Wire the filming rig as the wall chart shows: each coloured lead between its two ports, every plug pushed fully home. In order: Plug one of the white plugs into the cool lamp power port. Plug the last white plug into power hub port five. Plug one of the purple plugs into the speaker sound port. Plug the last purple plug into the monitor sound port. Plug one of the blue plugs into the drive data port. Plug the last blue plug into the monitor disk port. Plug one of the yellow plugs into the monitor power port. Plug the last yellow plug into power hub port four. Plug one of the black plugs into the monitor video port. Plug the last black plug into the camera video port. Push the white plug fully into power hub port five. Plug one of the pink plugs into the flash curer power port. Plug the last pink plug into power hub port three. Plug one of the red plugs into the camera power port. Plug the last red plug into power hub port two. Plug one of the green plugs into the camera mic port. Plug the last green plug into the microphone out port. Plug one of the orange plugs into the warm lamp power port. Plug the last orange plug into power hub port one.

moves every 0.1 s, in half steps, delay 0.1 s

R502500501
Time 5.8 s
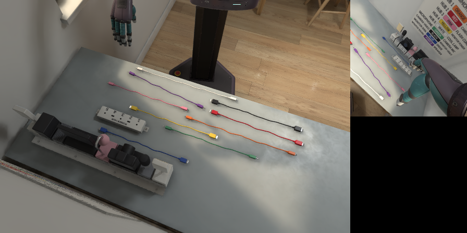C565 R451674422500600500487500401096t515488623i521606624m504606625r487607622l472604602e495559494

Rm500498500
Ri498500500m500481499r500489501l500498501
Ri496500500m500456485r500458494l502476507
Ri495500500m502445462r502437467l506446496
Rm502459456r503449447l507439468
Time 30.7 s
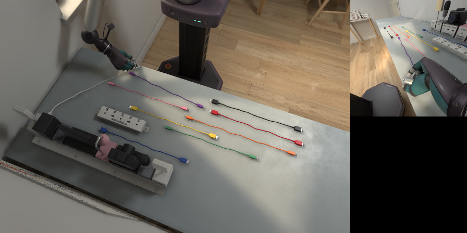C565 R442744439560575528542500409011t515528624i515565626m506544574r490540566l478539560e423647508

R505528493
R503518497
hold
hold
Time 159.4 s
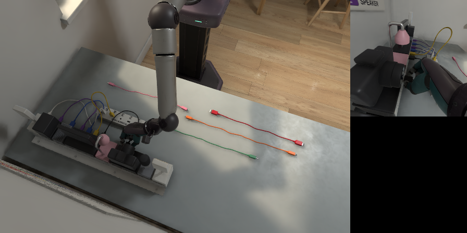C565 R443739329466584458414489549004t513536623i515566626m507545562r490543556l478542550e484645407

R492498508498492495500t501495500i500503499
R493494512497490492500t501496500
R494488513497488492500i500501500
R494478513496486489500
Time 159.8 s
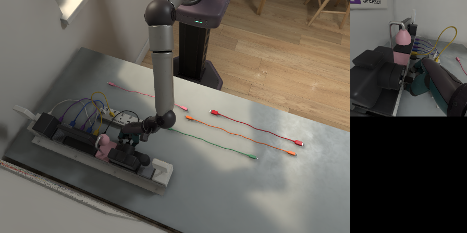C565 R443739329471585455411493545011t514531623i515569625m507545562r490543556l478542550e482641408

R497462516496486489500
R502442520497484492500i500499500
R505420528504476500500t500498501i500499500m500499504r500499502l500499501
R512402533516466509500t501497501i500498500m500499506r500498506l501498505
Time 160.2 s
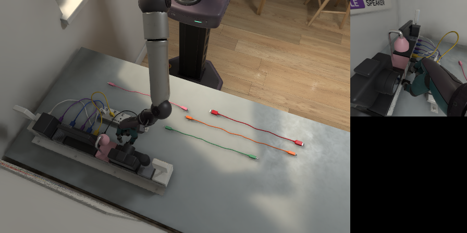C565 R443732332479585451407498537011t514531623i515569626m507545562r490543556l478542550e478632412

R513390540528448521500t501497501m499500507r500498504l500498504
R518384545536434533500r500497504l501499506
R521384553539422541500m500501504r500498504l500499504
R524388560537418546500m500500502l501499504
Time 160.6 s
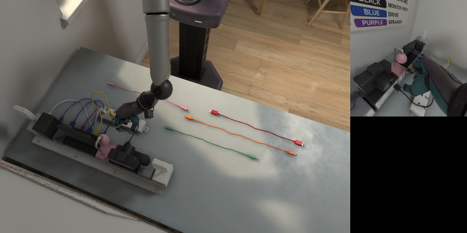C565 R445714338482590459402482505013t515528624i515568626m506544569r490540561l478540556e479614421

R530404581533416549500m500500502l500500502
R538426604528416551500t500499500m500500502r500500502
R541450622522416551500l500500501
R532470632518416549500m500500502r500501501
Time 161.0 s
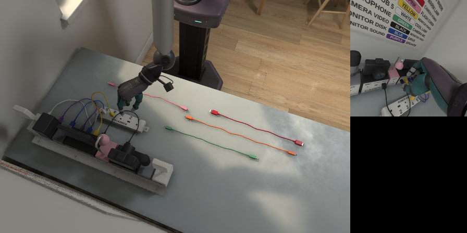C565 R450698352473590466421459454014t515527624i515568626m506544572r490539565l478539559e485595436

R508498623515420541500r500501501e459464580
R482524608513424536500e427492562
R460544594513428532500m500499501e406514546
R447554588513430530500
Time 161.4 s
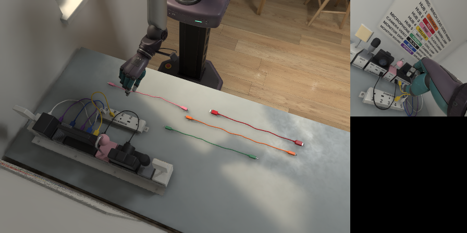C565 R450698372467586460462450422014t515527624i515568626m506544573r490540566l478539560e481587450

R439560587513432530500
R431564590514428532500
R426568595516424538500
R421572597516420544500
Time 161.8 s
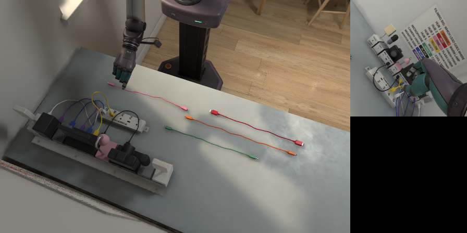C565 R440708386468583454507454411014t515527624i515567626m507543574r490540566l478539560e465592456

R421574597516418548500
R425580572514416554500
R436582533510416557500
R446582488504416556500
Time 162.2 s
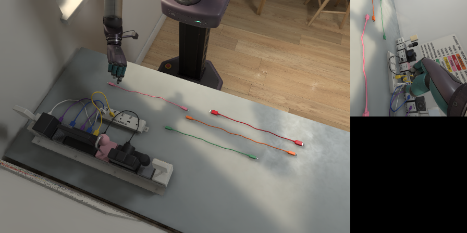C565 R428720400468578447558472424014t515527624i515567626m507543574r490540566l478539560e451600461

R456580450498420556500
R463570434495436546500
R471556431495456531500
R476540435497476518500
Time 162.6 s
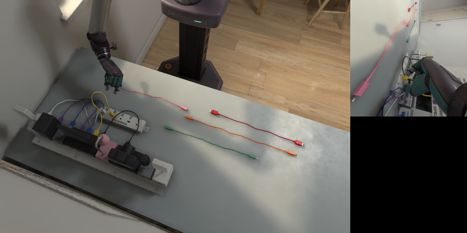C565 R420733391472569433590494457014t515527624i515567626m507543574r490540566l478539560e442615452

R478530440
R481522448
R484516461
R491508475
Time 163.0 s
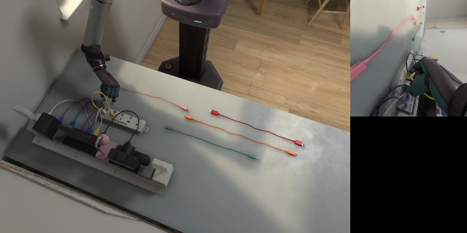C565 R416738381474567430593499464014t515527624i515567626m507543574r490540566l478539560e441624446

hold
R500500496500500500500
hold
hold
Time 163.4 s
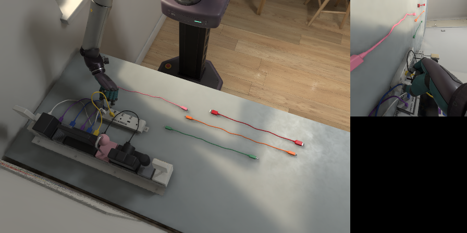C565 R415739379474567430593499464014t515527624i515567626m507543574r490540566l478539560e441626444

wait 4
R504498502
hold
hold
hold
Rt500501500i500497500
R501500498t501504499i501495499
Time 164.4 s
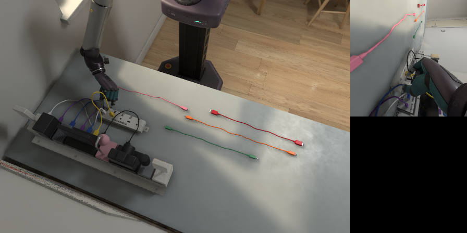C565 R416739379474567430593499464014t515527624i515567626m507543574r490540566l478539560e441626444

R498500495t501513497i502487496m500500498r500500498l500500498
R498502490t501504499i501495499m499500500r499500500l501500500
R496502485499500502500t501511497i501489497m500500498r500500498l501501498
R495502481t500496502i499505502m500500501r500500501l500500501
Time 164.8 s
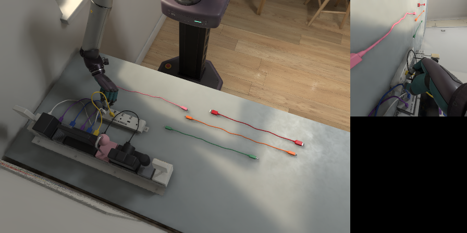C565 R415740378474567430593499464001t516535623i516558624m506543573r490540565l479539559e441627444

R494502478t500504499i500497499m500501500r500500499l500500499
R494502478t499494502i499507502m500500502r500500501l500500501
R492502479r500500501
R495502482
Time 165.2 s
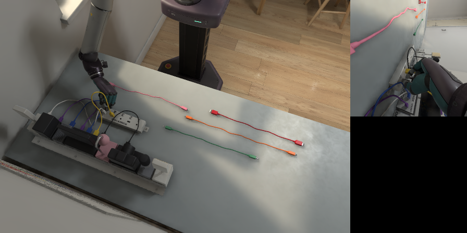C565 R414740374473566430593499464001t515535623i516559624m506544574r490540565l479539559e441629442

R495502487
R499500493
hold
hold
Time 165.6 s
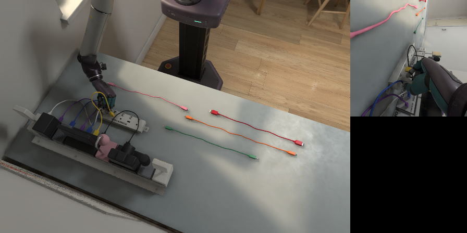C565 R413741371473566430593499464006t515532624i516562625m506543575r490540566l479539559e441630441

hold
Rt500505500i500496500
hold
Ri500496500
Rt500501500i500499500
Rt501511497i502490497m500500498r500500499l500500499
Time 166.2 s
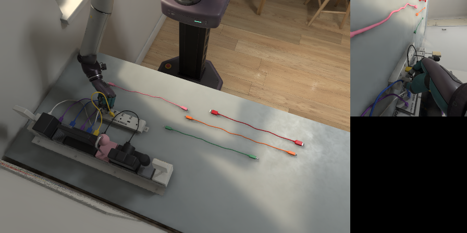C565 R413741371473566430593499464002t515534625i516559626m506543575r490540566l479539559e441630441

Rt503521492i504479492m500500497r500500497l500500497
Rt503529487i505473487m500500497l501500497
Ri504473487m500500497r500500497
Rt503527488m500500497r500500497l501501498
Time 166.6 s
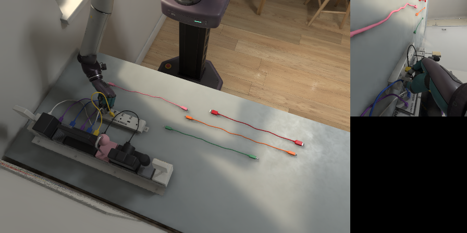C565 R413740371473566430593499464000t515537624i517558625m506543572r490540563l479539557e441630441

Rm500500497l501500498
Rm500500497r500500497l500500498
Rm500500497r500500497l500500498
hold
Rm500500497r500501498l500501498
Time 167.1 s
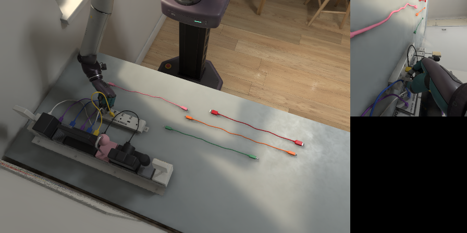C565 R413741371473566430593499464000t515537624i517557625m507544567r490540559l479540553e441630441

hold
R499498502500500496500
R498498504500500491500m500501498r499501499l500501499
R498498504500500491500
hold
Rt504527488r500501499
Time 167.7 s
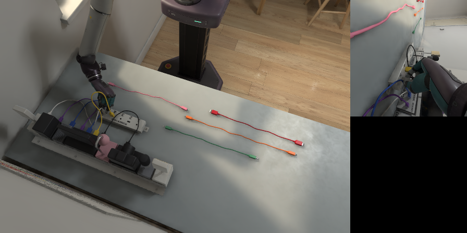C565 R413741372476567430593496464000t515537624i517558625m507544563r490541557l478541552e440631441

hold
hold
R499502502497500492500
R495504502493500486500
R491508505490500478500
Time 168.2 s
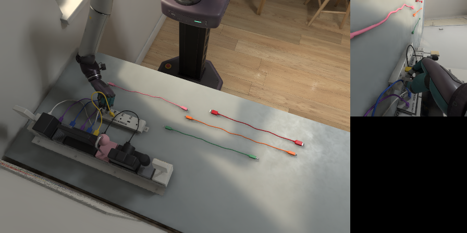C565 R413741372477567430593494464000t515537624i517558625m507545563r490542556l478542551e440632442

R491510505491500476500
R493512506495500487500
R497512503501500498500
R499510502502502505500
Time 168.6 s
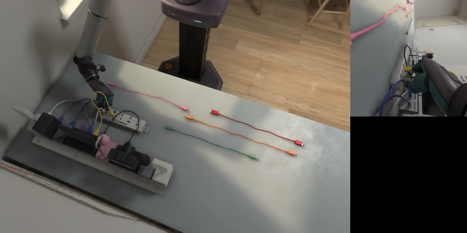C565 R412741372485566426592481465000t513539623i516559626m507545563r490542556l478542551e436638443

hold
hold
hold
R499510502503500503500t506525489r500501499
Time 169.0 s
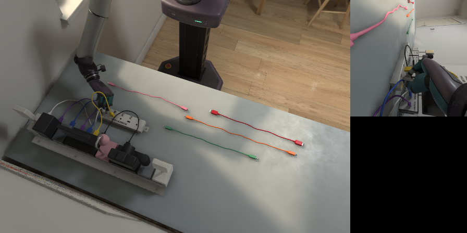C565 R412741372484565426592483464000t512539623i516559626m507545563r490542556l478542551e437638443

R499508502t505518493i504478491m500500502r500500501l500499501
R502506501502500505500t504503499i501492497m500497504r500499504l501498503
R502504501503500508500t503493501i499502499m500499509r500498509l501498507
R504502500502500510500t503491501i499503499m500500508
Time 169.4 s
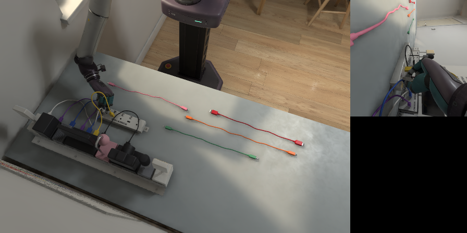C565 R412741372483566427592485464000t512538623i516560626m507543566r490541559l478540553e437637443

R506498502502500512500t503492501i499503500
R509492508501500513500t502494501r500500502l500500502e507474505
R514490519502500516500t502495501m499500502e507466509
R519482532502502516500t500499500
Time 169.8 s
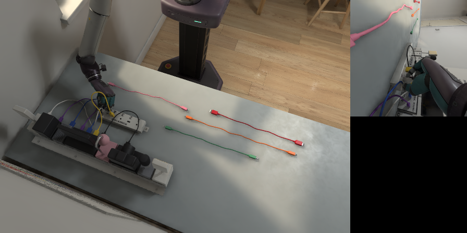C565 R413741372478565427593491464009t516529624i515564626m507544573r490540565l479539559e438634443

R522474544503502514500t499501500i500499500
R525462552503512508500t499502500
R523456553502524501500t499502500
R519458543501550492500
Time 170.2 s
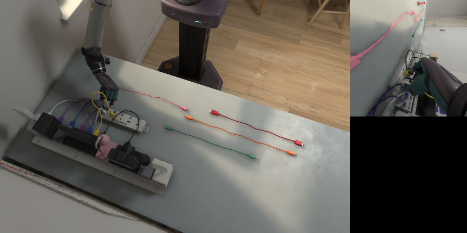C565 R416737380470564429592499460009t515530625i515563626m506543574r490540566l479539559e440626446

R513468530500572485500
R509476519500590480500
R506482516499596478500
R504484515497598477500
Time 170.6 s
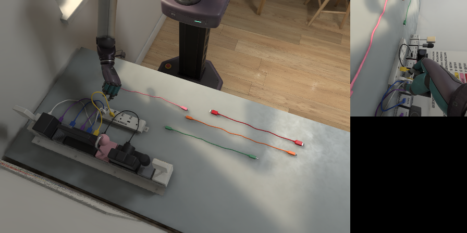C565 R417732385450568446567491427007t515531624i515563626m506543574r490540566l479539559e443615452

R503484514494598478500
R501484513491600481500
R499484513490602483500
R498484514488602482500
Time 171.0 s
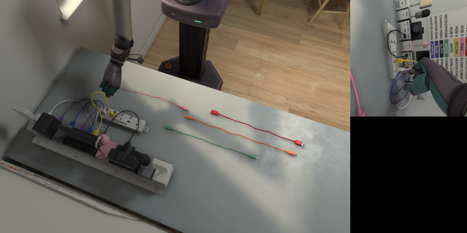C565 R417729388437574477515482403007t515531624i515563626m506543574r490540566l479539559e450609448

R496482514486602483500
R494480513483602484500
R493480512483604484500e564492453
R493480512480602485500e548496464
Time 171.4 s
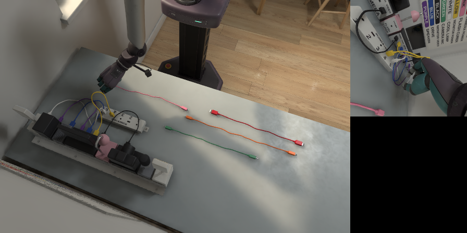C565 R416727392441581507456476413007t515531624i515563626m506543574r490540566l479539559e462606438

R492482514479602484500e530502476
R494484515473602486500e514510482
R493490517473602486500
R492496518470600489500
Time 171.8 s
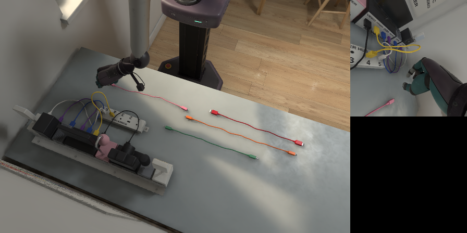C565 R415725395460588526414474457007t515531624i515563626m506543574r490540566l479539559e468605434

R489502519466600492500
R489506521464598498500
R490508522462598501500
R494510524461596505500
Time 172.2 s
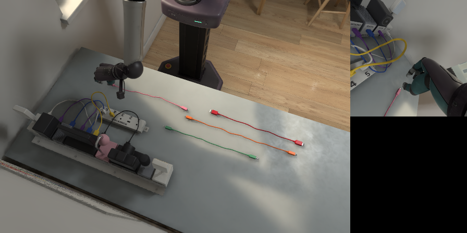C565 R415726398480595525404475516007t515531624i515563626m506543574r490540566l479539559e465609433

R496510524461596509500
R496510524461594516500
R498510525463594521500
R499510523465594526500
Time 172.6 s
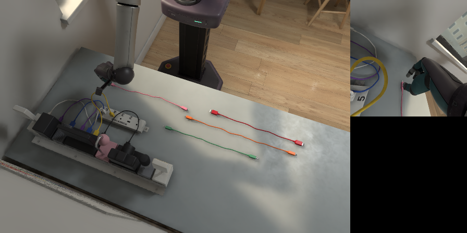C565 R414728401484598512431480569007t515531624i515563626m506543574r490540566l479539559e461614432

R501510522467592531500
R500510520472592536500
R503512519476592540500
R501512518482592542500
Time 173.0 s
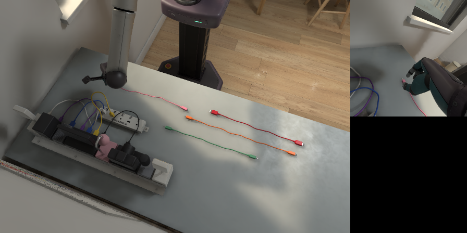C565 R414729404470595505481488597007t515531624i515563626m506543574r490540566l479539559e459618430

R502516516487588545500
R502526512492574538500
R502538510496556529500
R501544507497534516500
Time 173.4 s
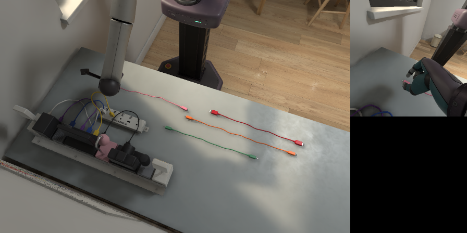C565 R413733407453587518531497595007t515531624i515563626m506543574r490540566l479539559e458626426

R500540504
R500526504
R499512502
hold
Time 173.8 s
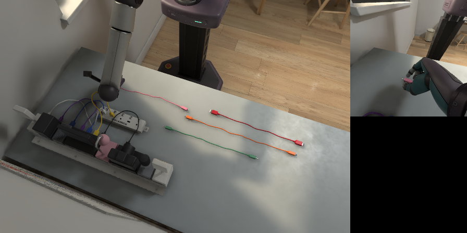C565 R413739408451584523541499591007t515531624i515563626m506543574r490540566l479539559e457633424

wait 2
R504506506t500497500i500503500
R506516511
R509530519e503512493
R510540522
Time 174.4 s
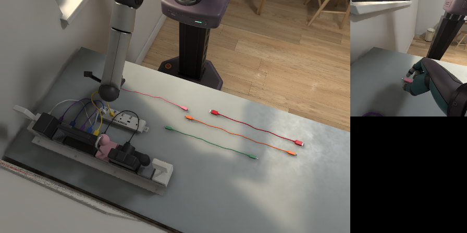C565 R414740408451584522541500591010t515529624i515564626m506544574r490540566l479539559e456634424

R509540519
R507536514
R503526508
R502518505
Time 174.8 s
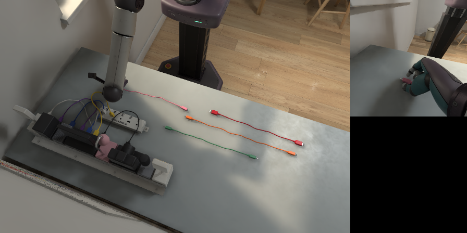C565 R415747411451584522541499591012t515528624i515565626m506544575r490540566l479539559e456637422

hold
hold
hold
Rt499506500i500495500
hold
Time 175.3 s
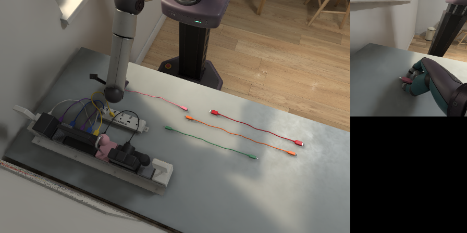C565 R415749412451584522541500591012t516528624i515565626m506544575r490540566l479539559e456638422

Ri500494500
R501500503500500500500t499506500i500494500
Rt499506500i501494500
Rt499506500i501494500
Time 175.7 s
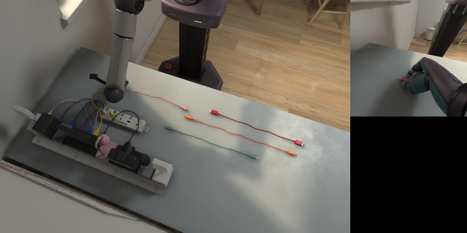C565 R415749411451584522541500591004t516533625i516559626m506544574r490540566l479539559e456638422

Rt499507498i501493498
Rt501518493i503483493m501500497r500500498l500500498
Rt502527488i505474487r500500497
Rt502529487i505473486m500500497l501500497
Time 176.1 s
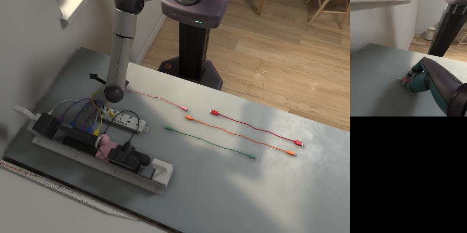C565 R415749411451584522541500591001t516534625i516556626m506544574r490540565l479539559e456638422

R499500502t501521492i503480491m500500497r500500497
Rt500513495i502488495m500500497r500500497l501501498
Ri500487495m500500497l501501498
R501500503t501514495i497485493m500500497r500500497l500500498
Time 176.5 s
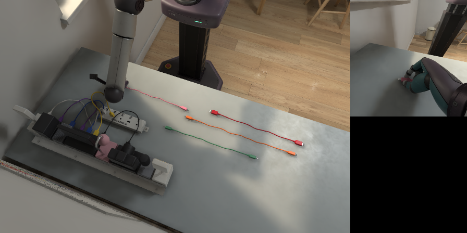C565 R415749412451584522541500591000t516536624i521556626m506544570r490540561l479539556e456638422

Rt501512496i500486495m500500497l500500498
Rm500500497r500501497l500500498
Rt501513496i502487495m500500497l500501498
R501494503t502517494i503483493
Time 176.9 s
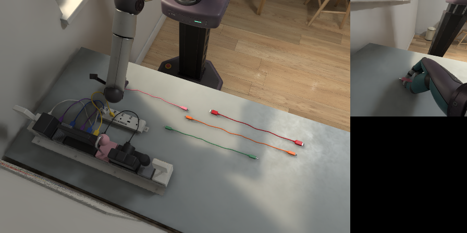C565 R415749412451584522541500591000t516535624i516557626m506544566r490541559l479540553e456638422

R499482502t502515495i503485494m500501498r500501498l500501499
R503460497500496500500t501513496i502487495m500501498l500501499
R509438489500488500500r499501499
R524422469500472500500r499501499
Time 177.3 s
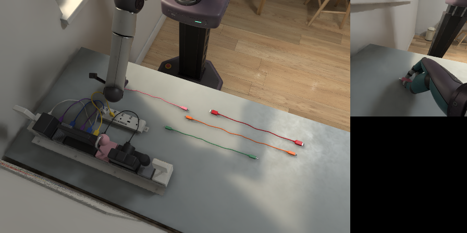C565 R415747412451584522540500591001t516535624i516557626m506545563r490542556l478541551e456636423

R542414448500452500500
R557412429500434500500
R564410419500422500500
R563412414500418500500
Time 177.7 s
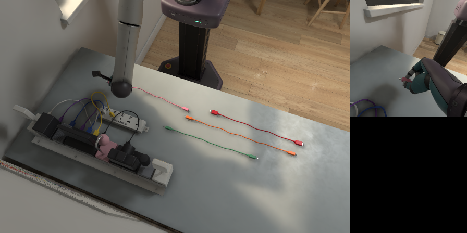C565 R420733404447584510518500598001t516535624i516556626m506545563r490543556l478542551e464623423

R562414411500416500500
R554430406500416500500
R538454397500416500500e549460508
R521486385500416500500
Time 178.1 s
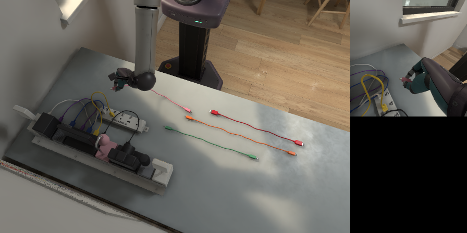C565 R431719387449584483469500595001t516535624i516556626m506545563r490543556l478542551e476610426

R506512376500418500500
R497528370500418500500t502516495i503485494
R491536370500418500500t502519493i503482492
R489542380500426500500t503522492i504479491
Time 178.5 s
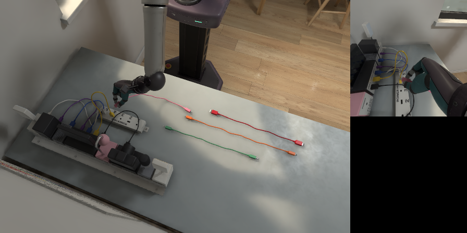C565 R434719366463585462428500570001t516535624i516556625m506545563r490543556l478542551e480609424

R487552399500442500500t503524490i504477489
R485558424498462499500t504527489i505475488
R484562447t504528488i505473487
R485560465
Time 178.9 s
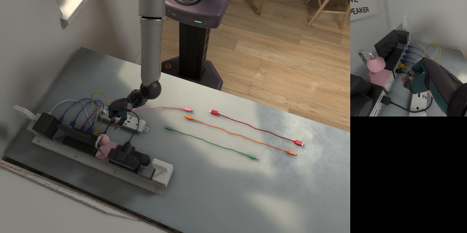C565 R433727346479585452408499539000t516536624i517556625m506545562r490543556l478542551e477618420

R486554477
R490544483t503524490i504476489r500501500
R494532489t502516494i502484493
R496518494t502512496i502487495
